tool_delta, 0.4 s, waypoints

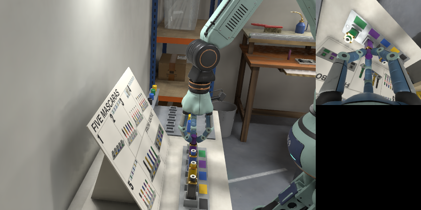R 127 459 809, 0 100 0, 0 0 -100, 14, tips 0 -14 147, 14 8 147, -14 8 147. Base. Camera 559, 2 41 91, 100 -4 0

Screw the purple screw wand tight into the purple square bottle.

R500500502500500557486t500514493i482489488m518490489 B500500500
